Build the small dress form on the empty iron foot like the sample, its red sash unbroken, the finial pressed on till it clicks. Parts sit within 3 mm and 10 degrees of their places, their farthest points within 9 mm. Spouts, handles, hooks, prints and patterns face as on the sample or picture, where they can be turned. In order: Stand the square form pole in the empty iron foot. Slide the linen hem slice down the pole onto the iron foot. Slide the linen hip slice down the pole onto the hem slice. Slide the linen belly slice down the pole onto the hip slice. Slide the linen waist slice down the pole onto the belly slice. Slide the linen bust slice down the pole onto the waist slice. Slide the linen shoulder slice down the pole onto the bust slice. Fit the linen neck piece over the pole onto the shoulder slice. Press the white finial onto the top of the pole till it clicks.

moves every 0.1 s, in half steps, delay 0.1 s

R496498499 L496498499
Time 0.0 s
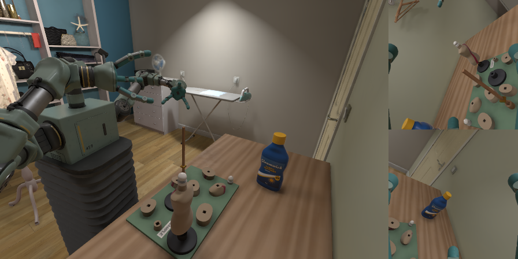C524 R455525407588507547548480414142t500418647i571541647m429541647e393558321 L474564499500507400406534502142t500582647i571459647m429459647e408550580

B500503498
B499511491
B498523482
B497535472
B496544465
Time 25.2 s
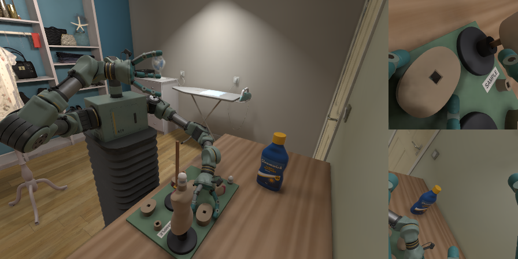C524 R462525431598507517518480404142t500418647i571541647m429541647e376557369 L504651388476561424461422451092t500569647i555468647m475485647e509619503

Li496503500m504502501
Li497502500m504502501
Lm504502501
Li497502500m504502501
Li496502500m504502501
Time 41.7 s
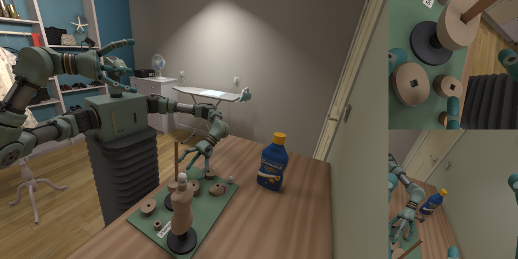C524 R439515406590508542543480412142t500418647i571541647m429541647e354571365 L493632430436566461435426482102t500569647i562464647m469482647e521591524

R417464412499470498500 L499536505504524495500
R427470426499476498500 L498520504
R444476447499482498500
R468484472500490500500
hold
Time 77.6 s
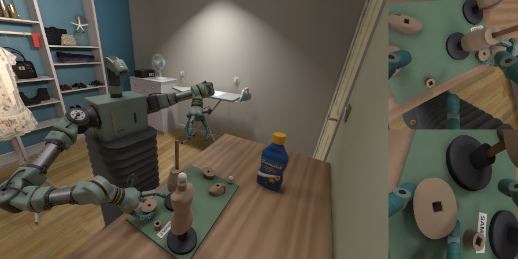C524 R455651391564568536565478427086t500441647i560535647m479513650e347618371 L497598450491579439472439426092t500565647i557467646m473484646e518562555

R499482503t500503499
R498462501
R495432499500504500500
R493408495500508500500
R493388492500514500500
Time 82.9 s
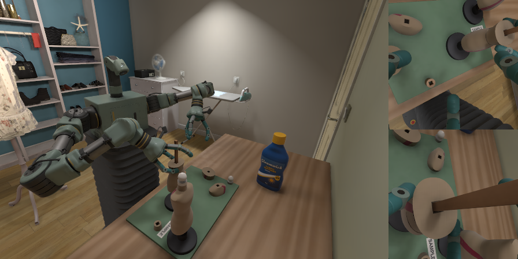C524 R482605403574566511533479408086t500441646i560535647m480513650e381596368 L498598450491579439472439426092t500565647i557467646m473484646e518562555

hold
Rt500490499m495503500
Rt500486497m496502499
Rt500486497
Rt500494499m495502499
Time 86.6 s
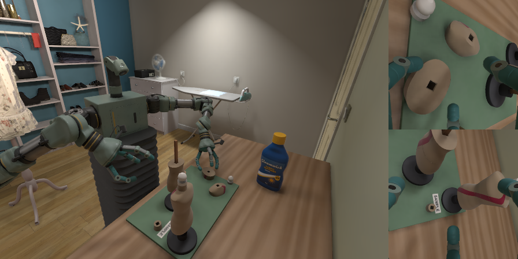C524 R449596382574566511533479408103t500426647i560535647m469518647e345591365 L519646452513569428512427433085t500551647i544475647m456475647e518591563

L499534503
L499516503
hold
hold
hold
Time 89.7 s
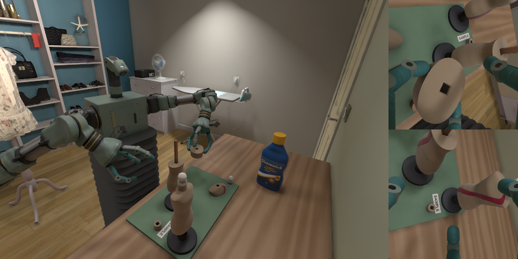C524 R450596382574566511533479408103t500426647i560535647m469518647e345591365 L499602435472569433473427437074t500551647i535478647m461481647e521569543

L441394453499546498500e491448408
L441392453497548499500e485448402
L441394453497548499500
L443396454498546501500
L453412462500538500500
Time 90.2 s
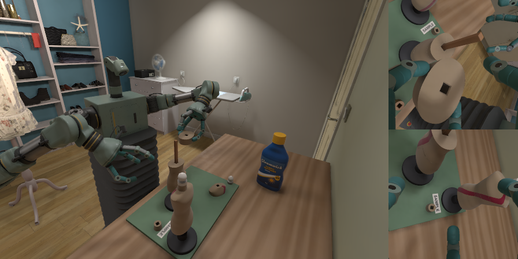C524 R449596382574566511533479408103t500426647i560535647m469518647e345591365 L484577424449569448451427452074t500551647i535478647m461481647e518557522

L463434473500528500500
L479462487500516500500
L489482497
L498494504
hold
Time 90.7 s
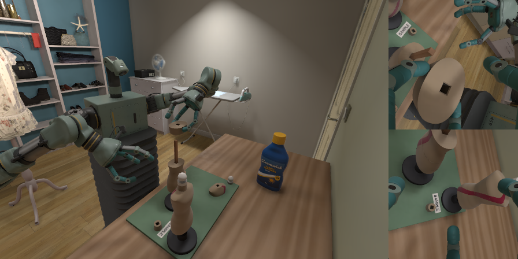C524 R449596381574566511533479408103t500426647i560535647m469518647e345591365 L479568420443569455445427459074t500551647i535478647m461481647e514552513

hold
hold
hold
L497500490497500499500
L498500476
L494504453497502499500
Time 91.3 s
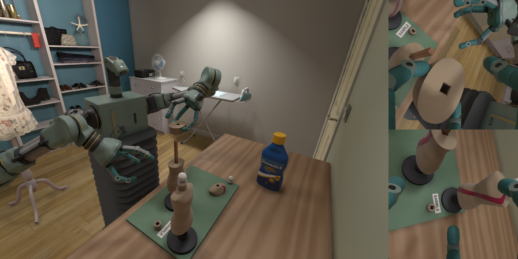C524 R449596382574566511533479408103t500426647i560535647m469518647e345591365 L479569418443568454445427460074t500551647i535478647m461481647e514552512

L494504437497502499500
L492506438
L494504453
L495506475499500498500
L499508494
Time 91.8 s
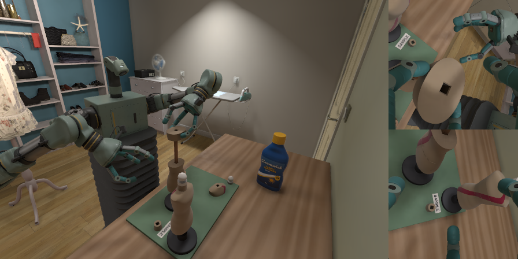C524 R449596381574566511533479408103t500426647i560535647m469518647e345591365 L478570407442568455444427461074t500551647i535478647m461481647e510552501

L500510504
L501512506
L500514504
L499518503
L499528503
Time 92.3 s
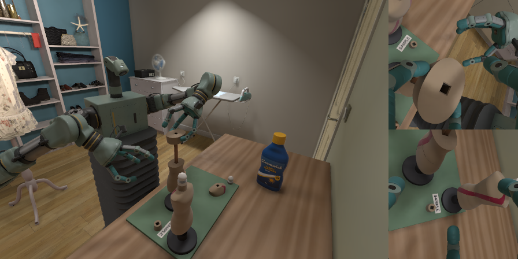C524 R449596382574566511533479408103t500426647i560535647m469518647e345591365 L478573406443568454444427461074t500551647i535478647m461481647e510554501

L499542503
L501566502
L503586501
L503596501501500502500
L501592502
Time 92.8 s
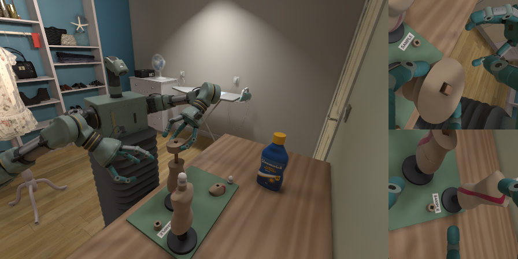C524 R449596381574566511533479408103t500426647i560535647m469518647e345591365 L478586406443568454444427461074t500551647i535478647m461481647e513563502

L499566503
L500538504
hold
hold
hold
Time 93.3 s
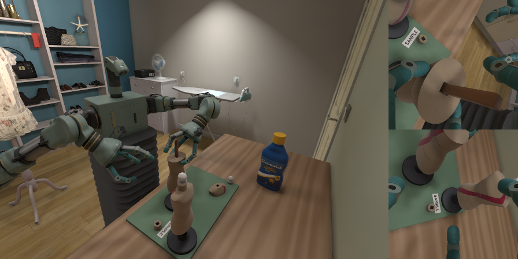C524 R449596381574566511533479408103t500426647i560535647m469518647e345591365 L479597405442568455444427461074t500551647i535478647m461481647e515569502

L499498503
hold
Li509495500m490494500
Li510494501
hold
Li509495500m492494499
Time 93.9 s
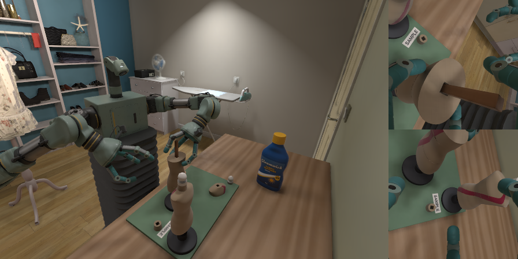C524 R449596381574566511533479408103t500426647i560535647m469518647e345591365 L479598405442568455444427461087t500551647i543473647m452476648e515569502

Li504499499m498496499
Li501501499
Lm502499500
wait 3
Lm500499500
hold
L500496507
hold
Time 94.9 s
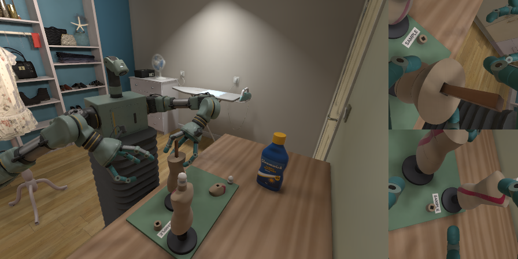C524 R449596381574566511533479408103t500426647i560535647m469518647e345591365 L479598405442568455444427461091t500551647i546473647m451472647e515569502

hold
Li500501500
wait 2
L505484509
L511466515
L522442522
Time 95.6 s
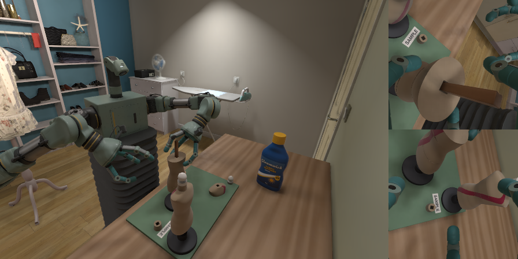C524 R449596381574566511533479408103t500426647i560535647m469518647e345591365 L480595406442568455444427461091t500551647i546474647m451472647e515568503

L527426526500498500500
L534418531500492500500e497452523
L535424533502486499500
L534444531502474499500
L528468525502462496500
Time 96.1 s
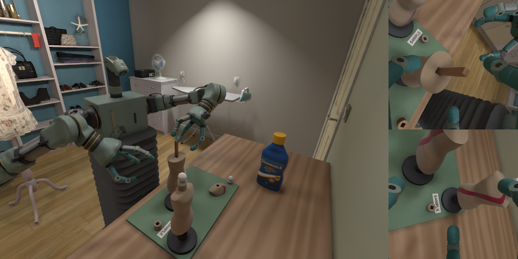C524 R449596382574566511533479408103t500426647i560535647m469518647e345591365 L487580412446569451447427456091t500551647i546474647m451472647e515558509

L525488520502454496500
L522498518504452495500
L519504517505452497500
L518506515503452498500
L518508515504452500500
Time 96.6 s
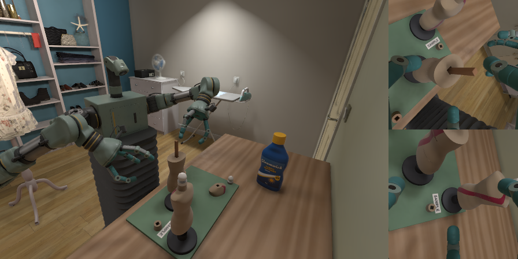C524 R449596382574566511533479408103t500426647i560535647m469518647e345591365 L492580415468572438464430438091t500551647i546474647m451472647e516554520

L520510514504452500500
L520512514506452499500
L520512511506452499500
L520514511504452500500
L520518511504452500500
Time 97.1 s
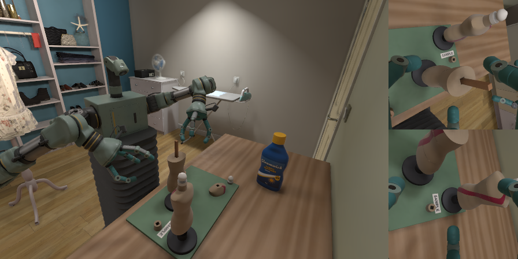C524 R449596382574566511533479408103t500426647i560535647m469518647e345591365 L498583417492574434488433427091t500551647i546474647m451472647e515549525

L522520510504452500500e487472498
L522520510505452501500
L524520509505452501500
L522522510505452501500
L525524511505452501500
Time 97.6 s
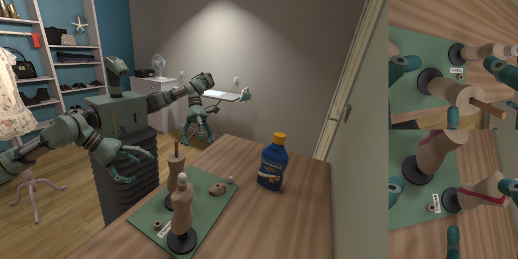C524 R449596382574566511533479408103t500426647i560535647m469518647e345591365 L504588418515577438516436425091t500551647i546474647m451472647e512543524

L526526508505452501500
L527528510504452502500
L526528508504452502500
L527530510504452502500
L526532508504452502500
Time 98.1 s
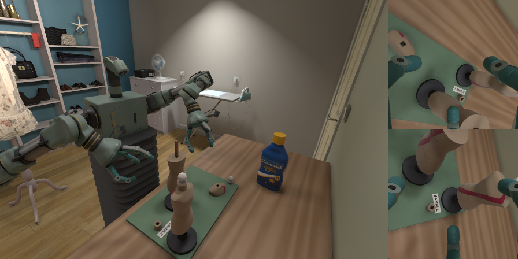C524 R449596382574566511533479408103t500426647i560535647m469518647e345591365 L510595420534579449543439433091t500551647i546474647m451472647e510540518

L526536508504452502500
L526538508505452504500
L526540508503452505500
L526542508502452503500
L524546509502452503500
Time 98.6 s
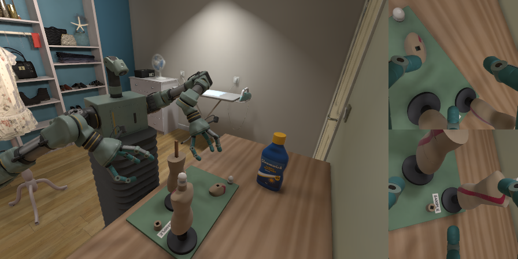C524 R449596381574566511533479408103t500426647i560535647m469518647e345591365 L516604421547582466566442452091t500551647i546474647m451472647e508541508

L524546509502452503500e488516447
L524548509503452505500e489520449
L524550509500452504500e490524450
L524556509501452506500
L524558509500452504500
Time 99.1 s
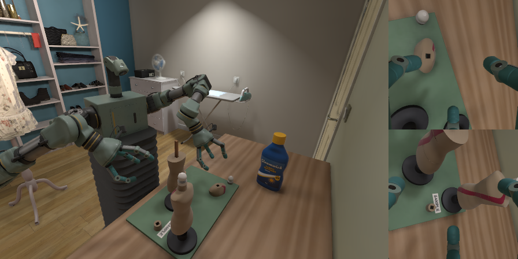C524 R449596381574566511533479408103t500426647i560535647m469518647e345591365 L522615423553584486581446478091t500551647i546474647m451472647e505545498

L524560509500454504500
L522560510500454504500
L522562510500454504500
L522562510499452505500
L522562510499452505500
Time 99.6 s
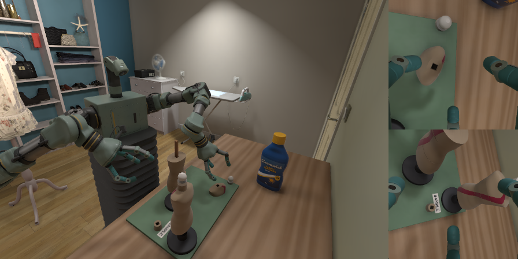C524 R449596381574566511533479408103t500426647i560535647m469518647e345591365 L527629425551586505586449508091t500551647i546474647m451472647e505555489

L522560510499454505500
L519550510499460503500
L516538507499470503500
L507520505498482501500
L503508505
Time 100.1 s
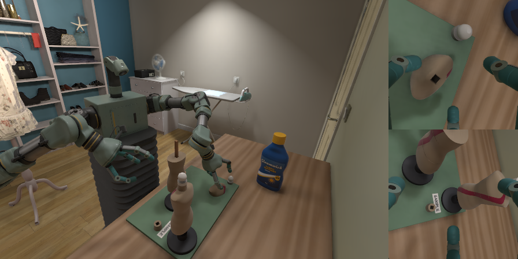C524 R449596381574566511533479408103t500426647i560535647m469518647e345591365 L531640426545587518582452531091t500551647i546474647m451472647e504564483

hold
hold
hold
Lt500494500i493504500m508505500
Lm509506500
Lm509505500
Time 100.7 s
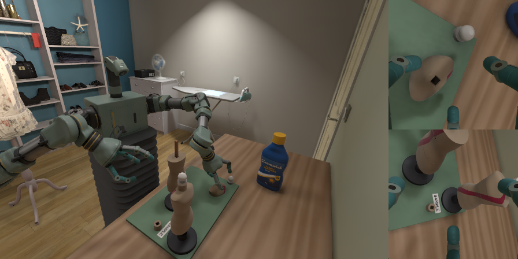C524 R449596381574566511533479408103t500426647i560535647m469518647e345591365 L531640427545587518581452532081t500547647i542476647m456475647e504565483

hold
hold
hold
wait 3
L499514503
L499530503
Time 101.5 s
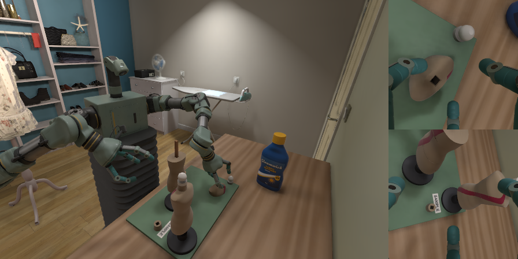C524 R449596381574566511533479408103t500426647i560535647m469518647e345591365 L531640427545587518581452532074t500545647i539478647m461477647e504565483

L501550502
L501554502
L502548503
L500534504
hold
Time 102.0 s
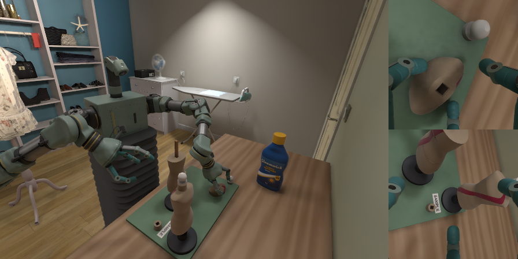C524 R449596381574566511533479408103t500426647i560535647m469518647e345591365 L531651426545587518581451532074t500545647i539478647m461477647e504572482

L498506504
hold
hold
hold
Li493504500m508505500
Lm506504501
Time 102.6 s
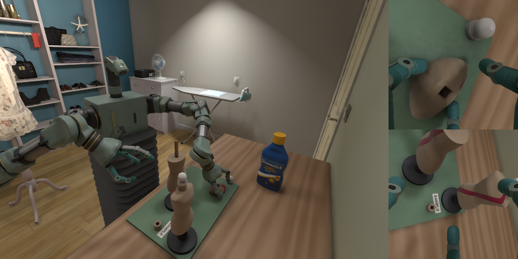C524 R449596381574566511533479408103t500426647i560535647m469518647e345591365 L531652426545587518581452532070t500545647i537479647m464479647e504573482

Li493504500m506504501
Li496502500m506504500
Lm507504500
Li498501500m508504499
Li496501500m508503499
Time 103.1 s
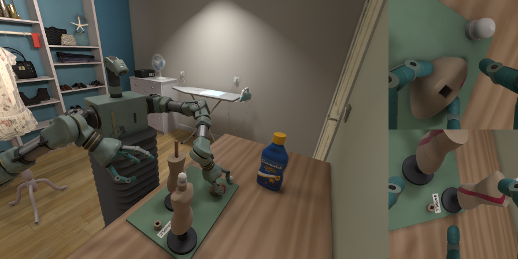C524 R449596381574566511533479408103t500426647i560535647m469518647e345591365 L531652426545587518581452532062t500545647i533482647m470484648e504573482

Li494501499m509503498
Li491501498
Li489501498
Li488501498
hold
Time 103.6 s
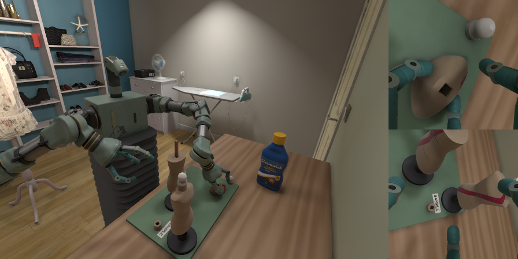C524 R449596381574566511533479408103t500426647i560535647m469518647e345591365 L531652426545587518581452532061t500545647i532482647m470486648e504573482

hold
L499480503
L498460504500502500500
L493432504500512500500
L488418503500524500500
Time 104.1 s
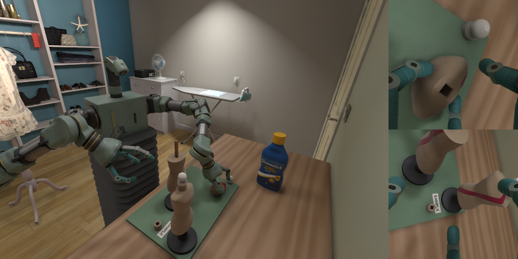C524 R449596381574566511533479408103t500426647i560535647m469518647e345591365 L531647426545587517582452531061t500545647i532481647m470486648e504569483

L480418502500534500500
L476432502500542500500
L473448502500546500500
L475454501500548500500
L475456501502546499500
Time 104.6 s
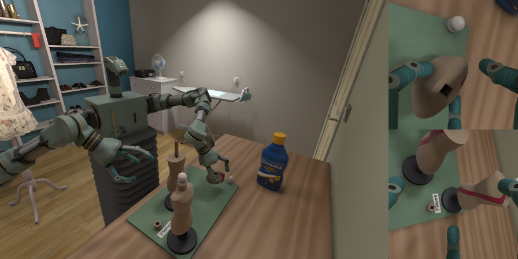C524 R449596382574566511533479408103t500426647i560535647m469518647e345591365 L526633426549587503587451505061t500545647i532481647m470486648e506557491

L475456501503546501500
L475454501503546501500
L473454502501548502500
L474454503500548500500
L476456502500548500500
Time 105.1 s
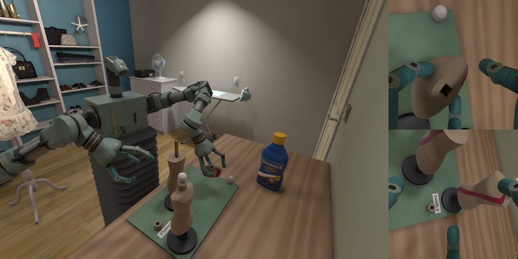C524 R449596381574566511533479408103t500426647i560535647m469518647e345591365 L520623425547587487583452473061t500545647i532481647m470486648e508551499

L476456502500548500500
L475456501500548500500
L475456501500546500500
L475456501500546500500
L475454501500548500500
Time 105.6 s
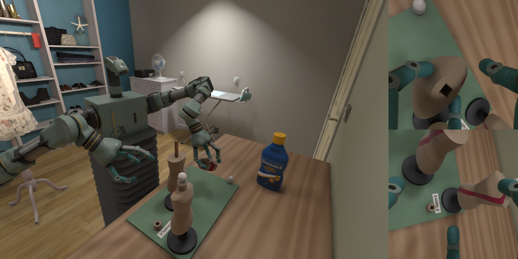C524 R449596381574566511533479408103t500426647i560535647m469518647e345591365 L514613424538587470566451443061t500545647i532481647m470486648e510546507

L475456501500548500500
L475456501500548500500
L477456500500546500500
L477454500500546500500
L477456500500548500500
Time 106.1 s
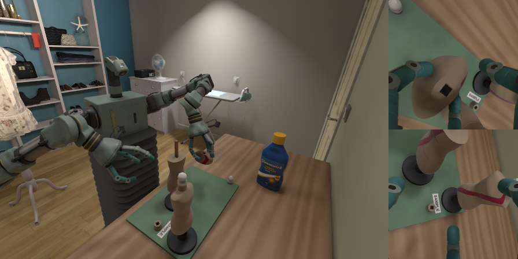C524 R449596382574566511533479408103t500426647i560535647m469518647e345591365 L509605423527587460545451425061t500545647i532481647m470486648e511544515

L477456500500548500500
L477456500499548498500
L477454500499548498500
L475454501499548498500
L475454501500548500500
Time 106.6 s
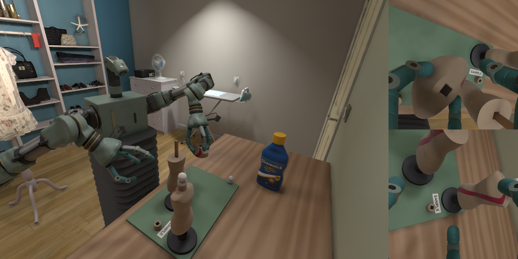C524 R449596382574566511533479408103t500426647i560535647m469518647e345591365 L504596422512587452514451414061t500545647i532481647m470486648e512543519

L477456500500548500500
L477456500500548500500
L476456498500548500500
L476456498500548500500
L474456499500548500500
